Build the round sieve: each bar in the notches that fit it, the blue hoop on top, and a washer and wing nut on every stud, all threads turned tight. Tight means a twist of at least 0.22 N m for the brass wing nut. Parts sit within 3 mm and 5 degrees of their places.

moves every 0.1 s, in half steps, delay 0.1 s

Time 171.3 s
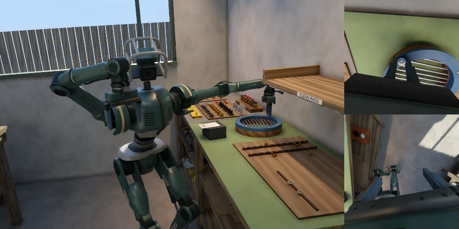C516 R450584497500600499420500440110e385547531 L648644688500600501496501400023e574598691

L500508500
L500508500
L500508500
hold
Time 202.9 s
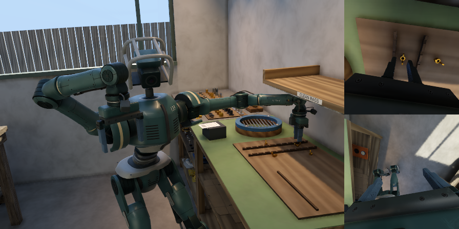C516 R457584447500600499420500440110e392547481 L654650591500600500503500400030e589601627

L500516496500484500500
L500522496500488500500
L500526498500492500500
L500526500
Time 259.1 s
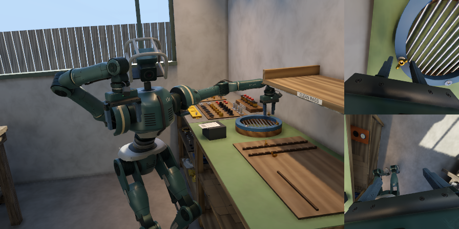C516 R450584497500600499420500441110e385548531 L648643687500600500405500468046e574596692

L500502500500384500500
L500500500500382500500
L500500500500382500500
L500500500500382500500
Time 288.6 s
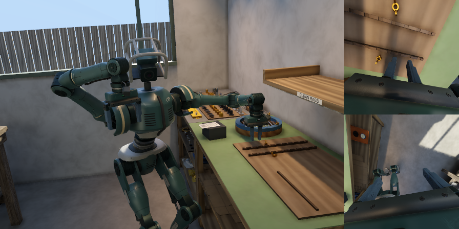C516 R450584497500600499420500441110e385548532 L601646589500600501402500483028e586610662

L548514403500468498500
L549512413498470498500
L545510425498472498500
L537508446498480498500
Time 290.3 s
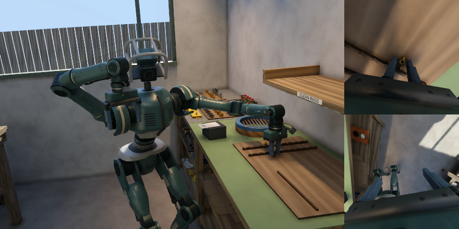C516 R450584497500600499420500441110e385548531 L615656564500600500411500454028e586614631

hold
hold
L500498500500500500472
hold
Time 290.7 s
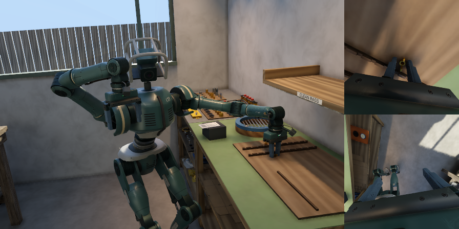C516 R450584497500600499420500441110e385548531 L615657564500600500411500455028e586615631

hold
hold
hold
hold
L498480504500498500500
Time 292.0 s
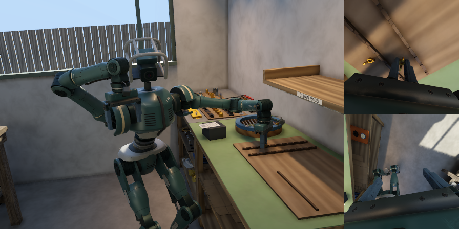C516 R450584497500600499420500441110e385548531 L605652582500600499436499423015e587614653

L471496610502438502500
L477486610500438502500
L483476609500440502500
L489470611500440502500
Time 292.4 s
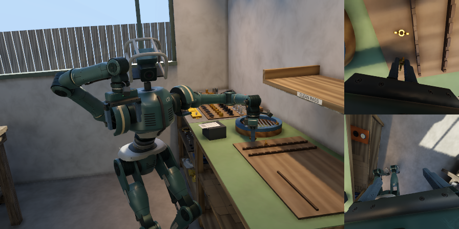C516 R450584497500600499420500441110e385548531 L598650605500600500475500403015e582607677

L495468611502440500500
L500468604502442500500
L504470596500448500500e434448570
L507476580500456500500
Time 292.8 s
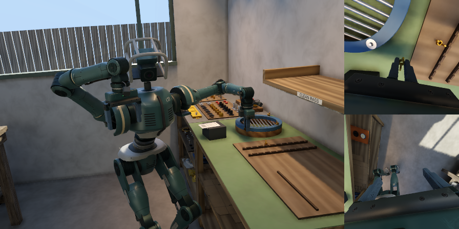C516 R450584497500600499420500441110e385548531 L596644627501600500518500402015e569593697

L506480564500464500500
L505490546502476502500
L504496528500486500500
L503500512500494500500
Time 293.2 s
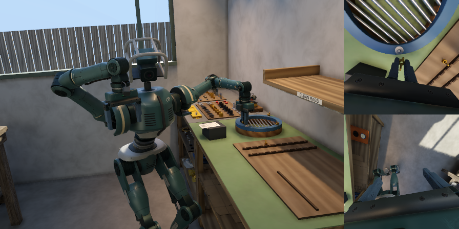C516 R450584497500600499420500441110e385548531 L597640641500600500543500410015e559587705

hold
hold
hold
L500500500
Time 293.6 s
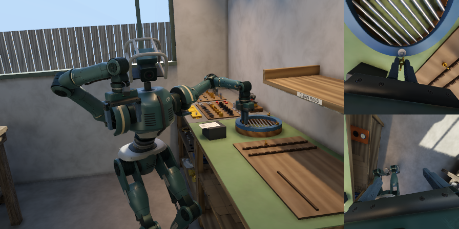C516 R450584497500600499420500441110e385548531 L597640642500600500545500411015e558586706

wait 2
L508506505
L515510513
L517512515
L515510513
hold
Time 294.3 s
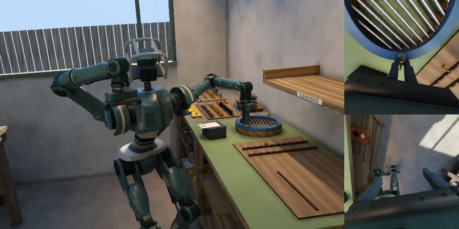C516 R450584497500600499420500441110e385548531 L600642644500600500545500411015e558585706

L504502502
L502502500
L500506500
L500508500
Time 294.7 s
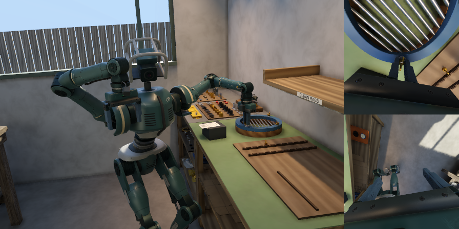C516 R450584497500600499420500441110e385548531 L601643645500600500545500411015e558585706

L500508500
hold
hold
hold
L500504500500516500500
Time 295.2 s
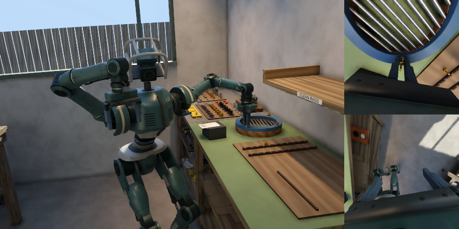C516 R450584497500600499420500441110e385548531 L601644645500600500545500411015e558585706

L500504500500538500500
L500504500500570500500
L500504500500598500500
L500504500500616500500e502510500
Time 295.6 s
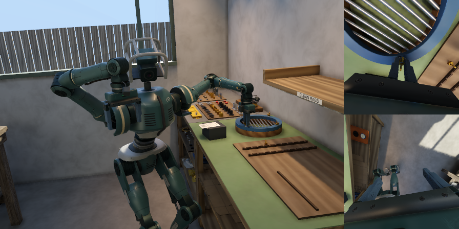C516 R450584497500600499420500441110e385548531 L601644645500600500522500402015e558585706

L500504500502618500500
L500504500502618498500
L498504500500620498500
L498504500500618500500
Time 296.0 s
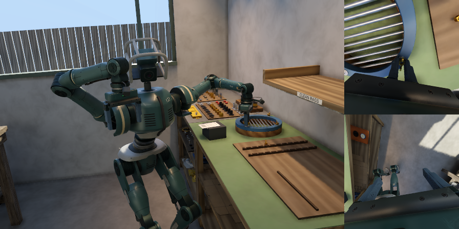C516 R450584497500600499420500441110e386548532 L601644645500600500443500418015e558587706

L498502502500618500500e502510500
L498502502502618500500
L500500502502620500500
L500500502502618500500
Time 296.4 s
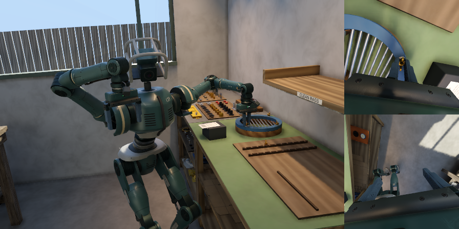C516 R450584497500600499420500441110e385548532 L601644645500600500401500487015e558588707

L500498502500618500500
L500496502500618500500e500508502
L500496502500610498500
L500496502500572498500
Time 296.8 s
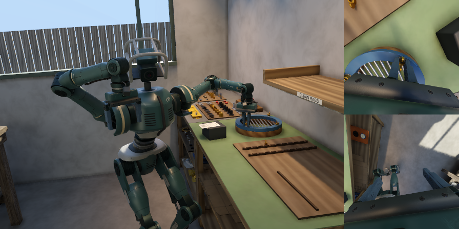C516 R450584497500600499420500441110e385548531 L601644645499600500424500565015e558589707

hold
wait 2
L500500500500500500500
hold
hold
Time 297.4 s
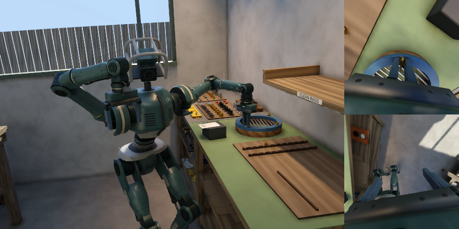C516 R450584497500600499420500441110e385548531 L601644645500600500448500586015e558589707

hold
L500498502500458500531
L500496502500418500500
L500496502500398500500
L500498500500396500500
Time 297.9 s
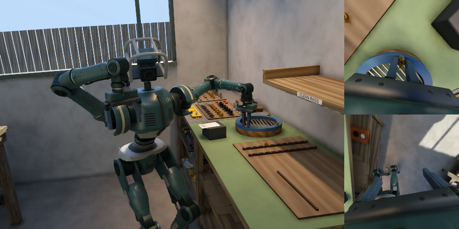C516 R450584497500600499420500441110e385548531 L601643645500600500427500569026e558588707

L500500500500398500500e500500500
L500500500500396500500
L500500500500396500500
L500500500500398502500
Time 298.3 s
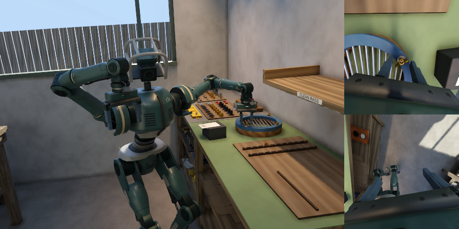C516 R450584497500600499420500441110e385548531 L601643645500600500400500502046e558588707

L500500500498398502500
L502500500500396500500e500500500
L502500500500396500500
L500502498500398500500
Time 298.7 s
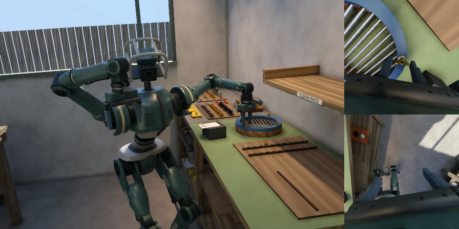C516 R450584497500600499420500441110e385548531 L601643646500600500425500434046e558586706

L500502500500398500500
L500500498500404500460e500498500
L500500500500438500460
L500500500500476500460
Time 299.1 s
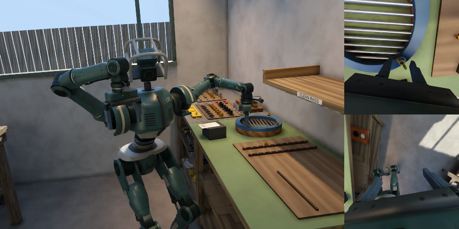C516 R450584497500600499420500441110e385548532 L601643645500600500486500401041e558586706

hold
L500500500500508500500
L500500500500548500500
L500500500500590500500
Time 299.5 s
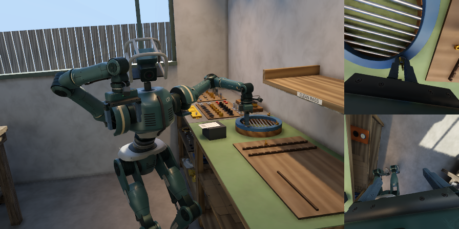C516 R450584497500600499420500441110e385548532 L601643645500600500496500400015e558586706

L500500500500614500500
L500500500500618500500e502512502
L500500500500616498500
L500500500500616498500
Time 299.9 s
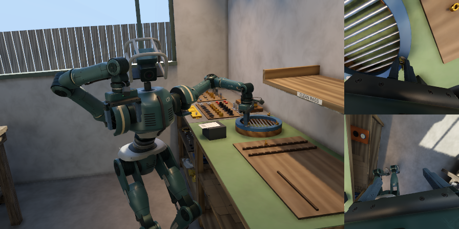C516 R450584497500600499420500441110e385548531 L601643645500600500431500428014e558587706

L500500502500618498500
L500500502502618500500
L500500502502618498500e502510500
L500500502500618498500
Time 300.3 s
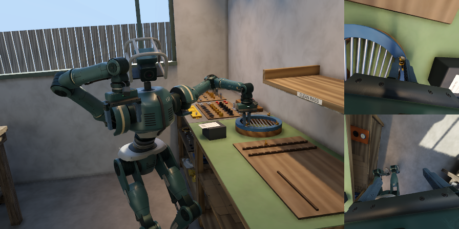C516 R450584497500600499419500441110e385548531 L601643645500600500400500502014e558587706

L500500500500618500500
L500500500500618500500
L502500500500618498500
L502500502500610498500
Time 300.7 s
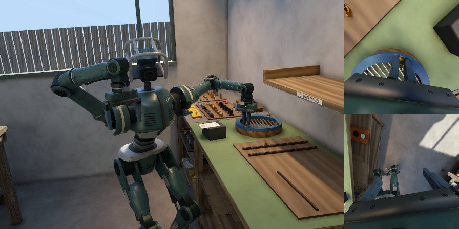C516 R450584497500600499420500441110e385548531 L601643645500600500435500576014e558589707

L502500502500572498500
Le500506500
hold
L502500500500500500500
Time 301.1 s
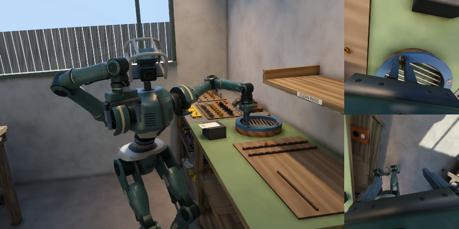C516 R450584497500600499419500441110e385548531 L601643645500600500482500598014e558589707

hold
hold
L502500500500452500532
L502500500500406500500
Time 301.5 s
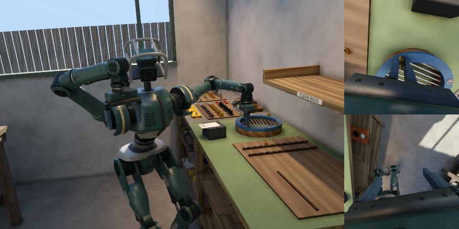C516 R450584497500600499420500441110e385548532 L601643645500600500480500598015e559589707

L500500500500384500500
L498500500500384500500e500500500
L500500500500382500500
L500500500500384500500
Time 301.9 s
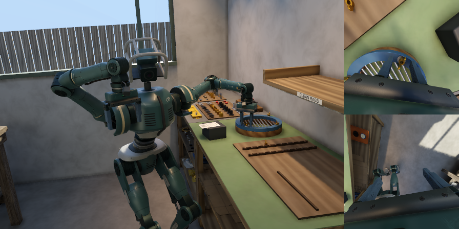C516 R450584497500600499420500441110e385548532 L601643645500600500415500553046e558588707

L500502500500384500500
L500500500498382500500
L500500500498382500500e500502500
L500500500500382502500
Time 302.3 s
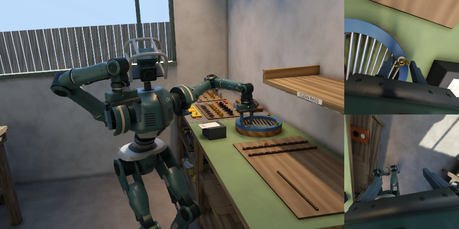C516 R450584497500600499420500441110e385548531 L601644645500600500404500472046e558587706

L500500500500382502500
L500500500500382500500
L500500500500382500500
L500500500500390500460
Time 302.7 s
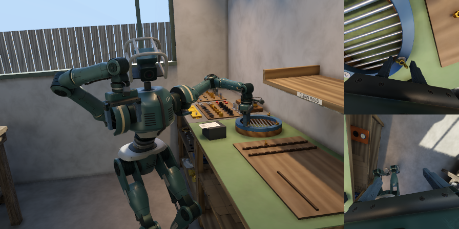C516 R450584497500600499420500441110e385548531 L601643645500600500456500410046e558586706

L500500500500428500460
L500500500500474500460
L500500500500496500466
L500500500500508500500
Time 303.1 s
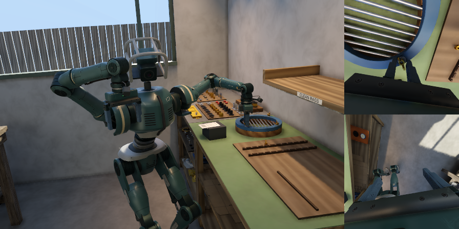C516 R450584497500600499420500441110e385548531 L601644645500600500497500400021e558585706

L500500500500548500500e500510502
L500500500500590500500
L500500500500612500500
L500500500500616500500
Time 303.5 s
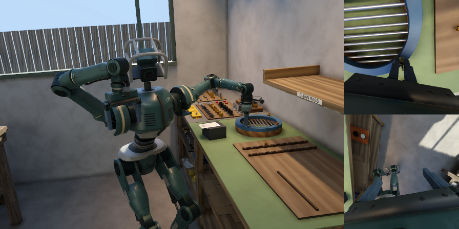C516 R450584497500600499420500441110e385548531 L601644645500600500457500410014e558586706

L500500500500618498500
L500500502500618498500e500510502
L500500502500618500500
L500500502500618500500
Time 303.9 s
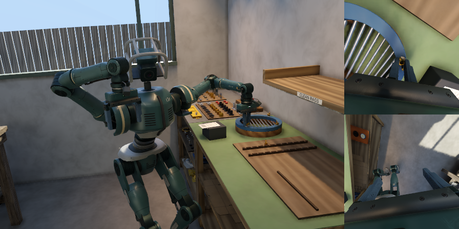C516 R450584497500600499420500441110e385548531 L601644645500600500404500471014e558587707

L500500502500618498500
L500500502500618498500
L500500502502618498500e502510500
L502500502502618498500
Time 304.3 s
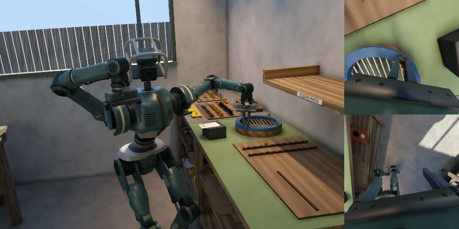C516 R450584497500600499420500441110e385548531 L601644645500600500415500552014e558588707

L502500502500618498500
L502500500500610500500
L502500500500570500500
L502500500500528498500
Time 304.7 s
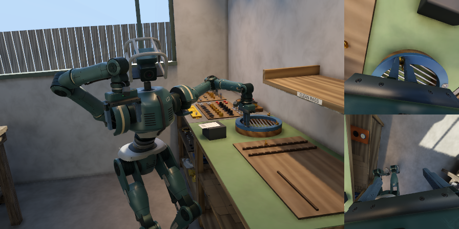C516 R450584497500600499420500441110e385548531 L601644645499600500477500597014e559589707

hold
hold
L502500500500454500532
L502500500500408500500
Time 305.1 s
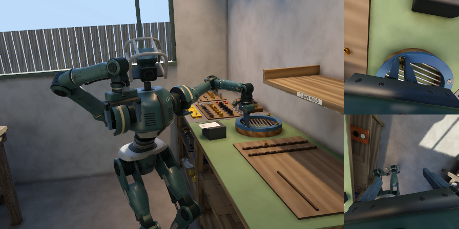C516 R450584497500600499420500441110e385548531 L601644645500600500480500598014e559589707

L500500500500384500500e500502500
L498500500500382500500
L500500500500382500500
L500500500500384500500
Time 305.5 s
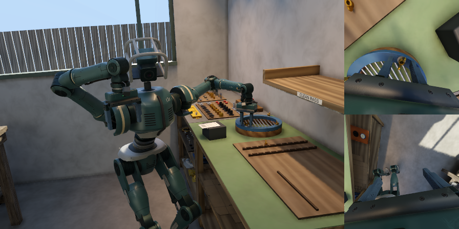C516 R450584497500600499420500441110e385548531 L601644645500600500415500553046e559589707

L500500500498382500500
L500502500498382500500
L500502500500382502500e500498500
L500500500500382502500
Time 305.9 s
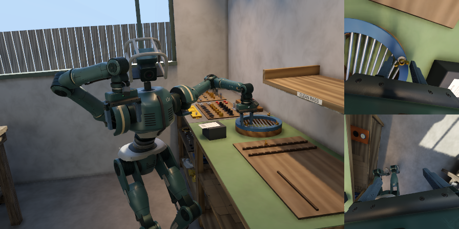C516 R450584497500600499420500441110e385548531 L601644645500600500404500473046e558587707

L500500500500384500500
L500500500500384500500e498498502
L500500500500384500500
L500500500500390500460
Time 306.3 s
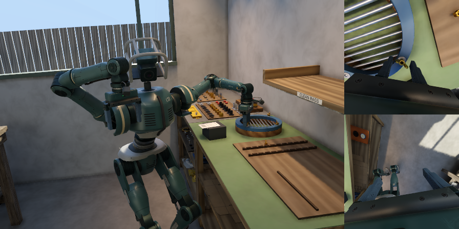C516 R450584497500600499420500441110e385548531 L601644645500600500455500411046e558586706

L500500500500428500460
L500500500500472500460
L500500500500496500467
L500500500500508500500
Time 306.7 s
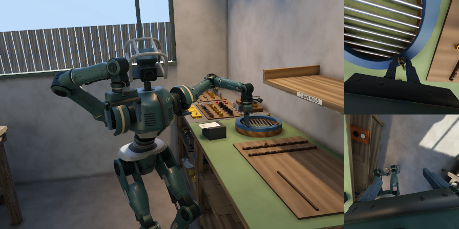C516 R450584497500600499420500441110e385548531 L601644645500600500496500400020e558585706

L500500500500548500500
L500500500500590500500e500508502
L500500500500614500500
L500500500500618500500
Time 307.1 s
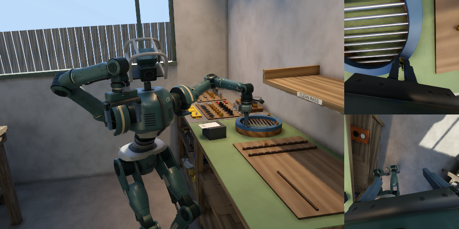C516 R450584497500600499419500441110e385548531 L601644645500600500455500410014e558586706

L500500500500616500500
L500500500500618500500e500506502
L500500500500618498500
L500500502500618498500
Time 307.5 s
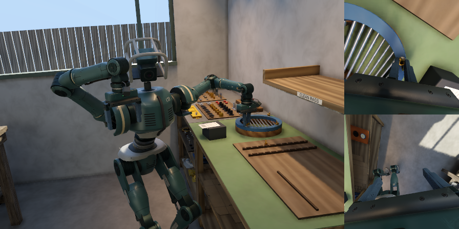C516 R450584497500600499420500441110e385548531 L601644645500600500404500473014e558587706

L500500502500616498500e500506500
L500500502500616500500
L500500500500618500500
L500500500500618498500
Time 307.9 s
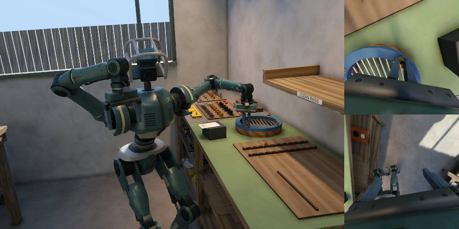C516 R450584497500600499420500441110e385548531 L601644645500600500415500553014e558588707

L502500500500618498500e500508502
L502500500500610498500
L502500500500572500500
L502500500500530500500
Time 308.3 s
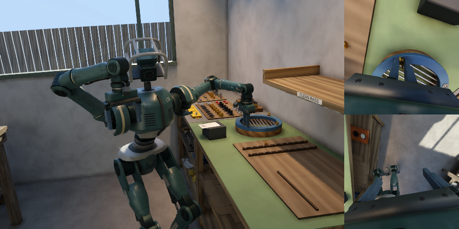C516 R450584497500600499420500441110e385548531 L601644645500600500477500597014e559589707

hold
hold
L502500500500452498532
L502500500500406500500
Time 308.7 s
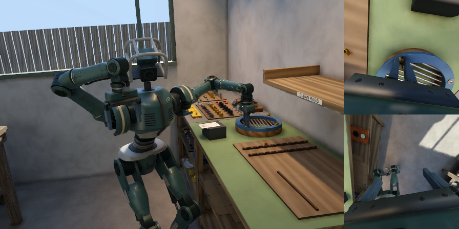C516 R450584497500600499420500441110e385548531 L601644645499600500481500598015e559589707

L500500500500382500500e500498500
L500500500500384500500
L498500500500384500500
L500500500500384500500
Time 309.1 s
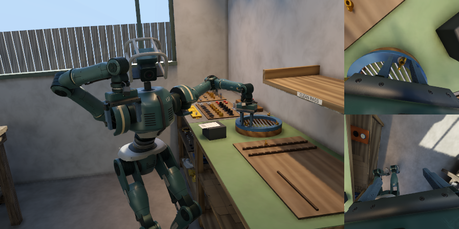C516 R450584497500600499420500441110e385548531 L601644645500600500416500554046e559589707

L500500500500382500500e500498500
L500500500498382502500
L500500500498384502500
L500500500500382500500
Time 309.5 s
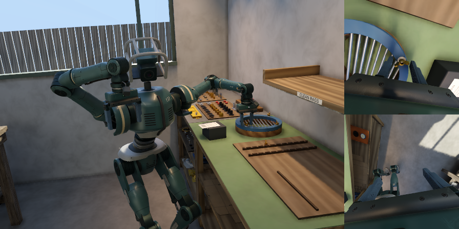C516 R450584497500600499420500441110e385548531 L601644645500600500404500473046e558588706

L500500500500384500500e500496498
L500500500500384500500
L500500500500382500500
L500500500500390500460e500498500
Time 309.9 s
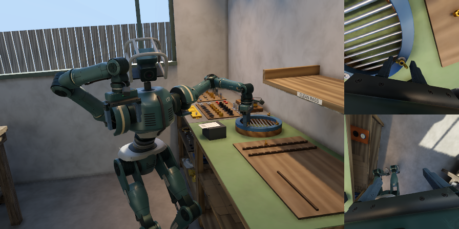C516 R450584497500600499420500441110e385548531 L601644645500600500455500411046e558586706

L500500500500430500460
L500500500500472500460
L500500500500496500466
L500500500500508500500
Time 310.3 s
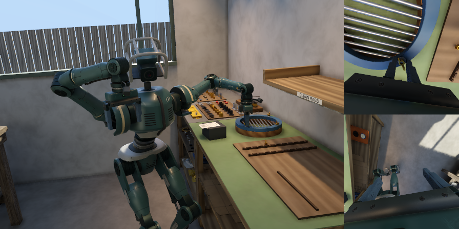C516 R450584497500600499420500441110e385548531 L601644645500600500496500400021e558586706

L500500500500548500500
L500500500500590500500
L500500500500614500500
L500500500500616500500e500508502
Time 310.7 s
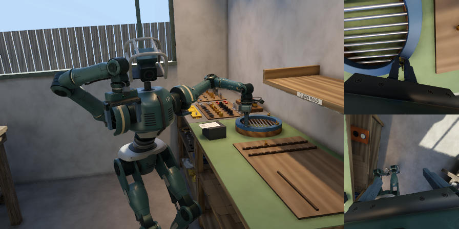C516 R450584497500600499420500441110e385548531 L601644645500600500456500410014e558586706

L500500500500618500500
L500500500500618498500
L500500502500618498500
L500500502500618498500e500506500
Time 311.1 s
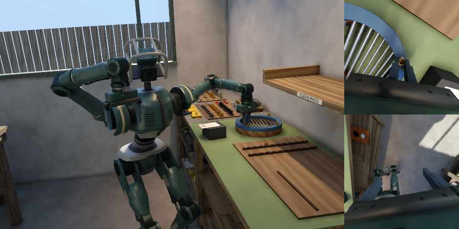C516 R450584497500600499420500441110e385548531 L601644645500600500404500472014e558587706

L500500502502618498500
L500500502502618498500
L500500502500618500500
L502500502500618500500e502508500
